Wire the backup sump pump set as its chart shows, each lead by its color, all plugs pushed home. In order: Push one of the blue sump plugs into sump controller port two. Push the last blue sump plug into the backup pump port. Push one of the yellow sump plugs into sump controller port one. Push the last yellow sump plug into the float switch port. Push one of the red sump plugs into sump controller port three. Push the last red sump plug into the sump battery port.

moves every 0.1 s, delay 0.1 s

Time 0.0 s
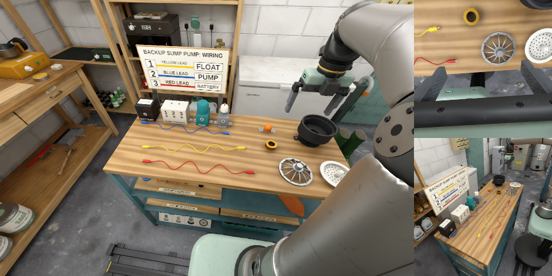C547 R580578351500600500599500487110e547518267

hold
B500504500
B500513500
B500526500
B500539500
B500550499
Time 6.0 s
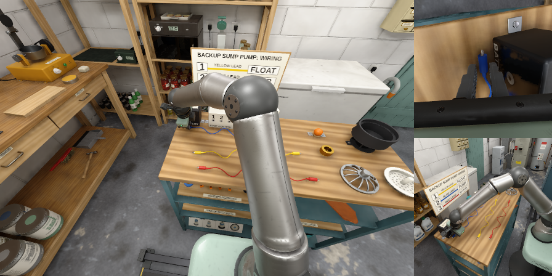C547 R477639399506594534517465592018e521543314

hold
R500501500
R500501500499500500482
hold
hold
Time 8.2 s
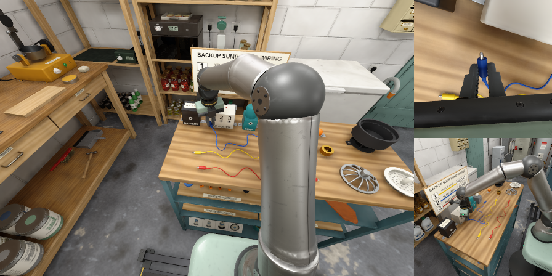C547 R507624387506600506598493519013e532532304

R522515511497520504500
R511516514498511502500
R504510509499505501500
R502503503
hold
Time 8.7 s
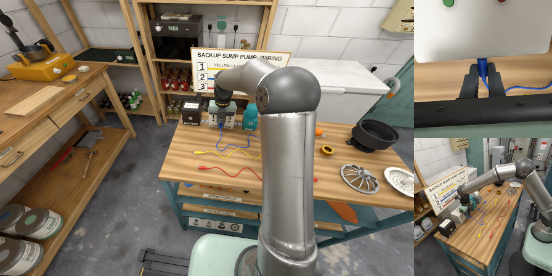C547 R517630391500600500599500488013e535537310

hold
hold
hold
R499500500
hold
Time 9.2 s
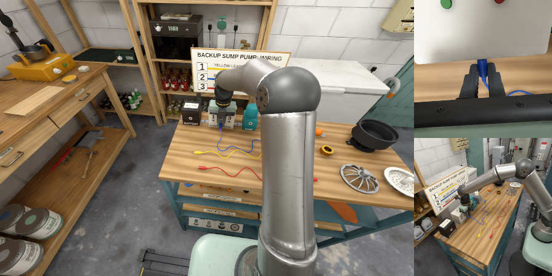C547 R517630392500600500599500487013e535537310

R499499500
hold
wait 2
R501501501
R501501502
R502501505
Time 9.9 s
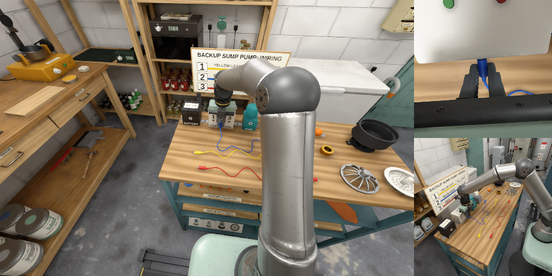C547 R517630392500600500599500487013e535537310

R502500507
R501500508
R501500509
R501501510
R501501511
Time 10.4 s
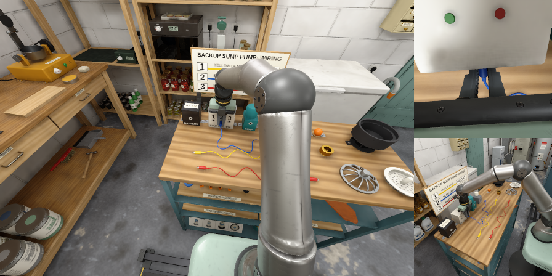C547 R518630395500600499599500487013e535539313

R501501510
hold
hold
R500501503
R500501500
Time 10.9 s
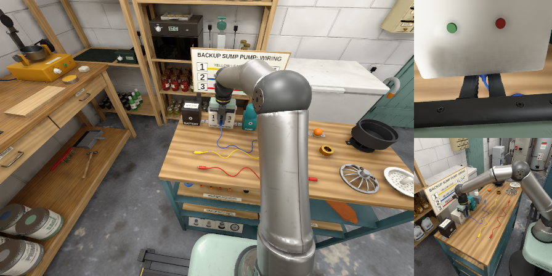C547 R518630396500600498599500487013e535540315

R500501499
hold
hold
R500501499499500499517
hold
R500500500500500500500
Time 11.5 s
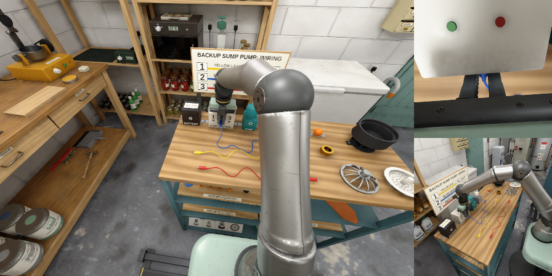C547 R518630396500600500599500487013e535539313

hold
R501493498500501500500
R502482496500503500500
R511476493501509500500
R524480490502519499500
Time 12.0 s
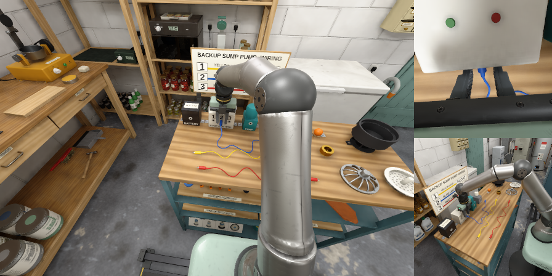C547 R518627395500600500599500485030e535538311

R534487488502525499500
R539495489502527499500
R541500490502528499500
R541501490502528499500
R541501489502528498500
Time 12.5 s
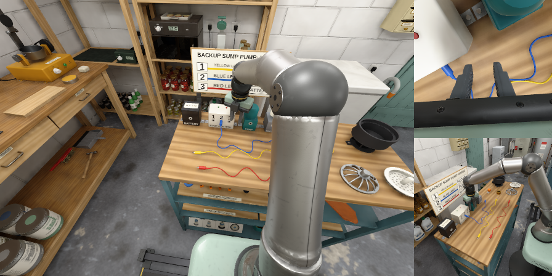C547 R536621389503600503582500443030e538531302

R541501489502528498500
R540501489502527498500
R541501490502527499500
R541501490502527499500
R541502490502528498500
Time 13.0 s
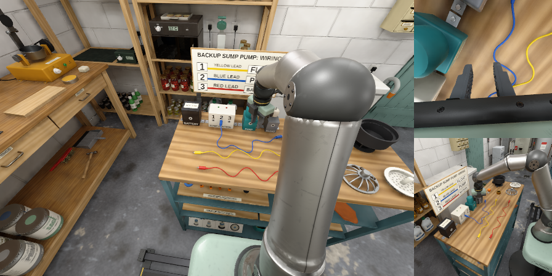C547 R559621383507600505542501409030e542529298

R540505492502528498500
R539510496502527499500
R534513499502523499500
R526513502502517498500
R516510502501511499500
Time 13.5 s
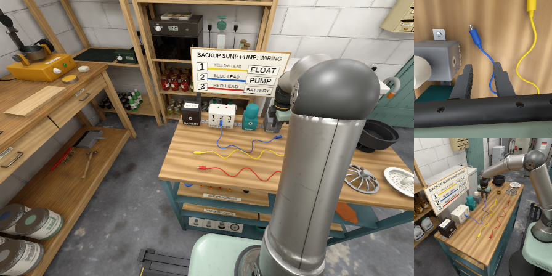C547 R580625380512599503493504400030e545530300

hold
R501501500
hold
hold
R504500502500487498500
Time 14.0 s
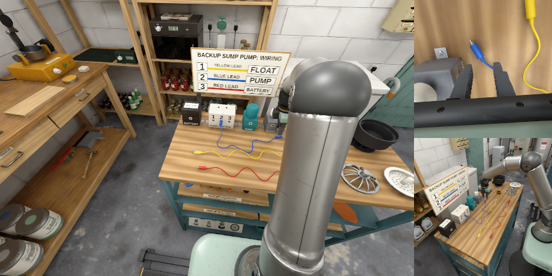C547 R584628380513599503483505402030e545532303

R509499503500475496500
R510499503501471495500
R509500503501473496500
R505500502500483497500
R502500501
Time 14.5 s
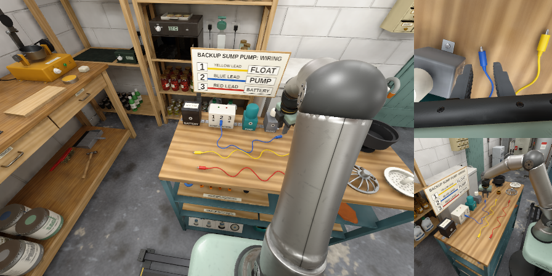C547 R588628382517598510526505404030e548530301

hold
hold
R500509501500500500494
R500519501
R500525501500500501500
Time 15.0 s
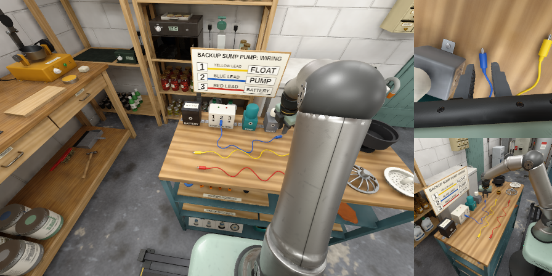C547 R588631382517598510528505404024e548531301

R500525501
R500519501
R499514501
R500507501
R500504500
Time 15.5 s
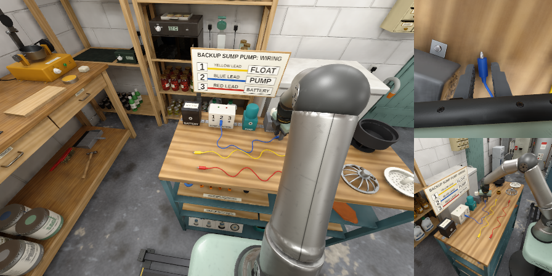C547 R588641383516598510528505404024e549534306

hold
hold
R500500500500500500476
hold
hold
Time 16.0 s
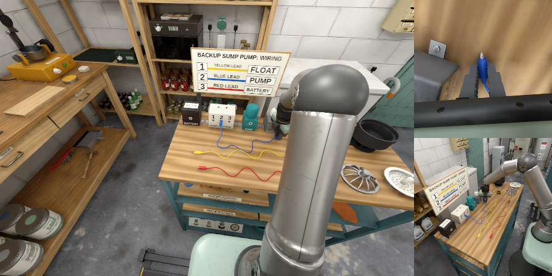C547 R588642383516598511528506404013e549534307

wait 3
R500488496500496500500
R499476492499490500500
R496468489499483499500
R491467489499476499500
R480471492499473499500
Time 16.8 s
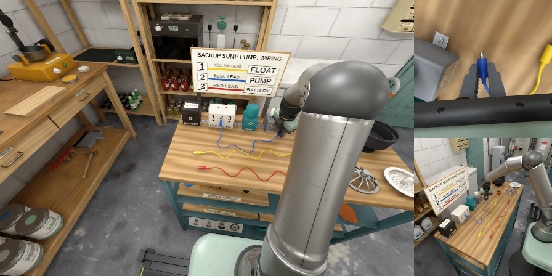C547 R588633380516598512542505409013e550530300

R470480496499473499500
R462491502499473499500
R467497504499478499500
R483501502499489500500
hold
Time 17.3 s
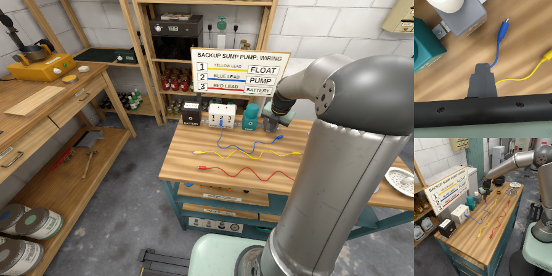C547 R572624378510598517580502440000e548525290

R500500500
hold
R503501500500502500528
R514503502500510501500
R524505504499518503500
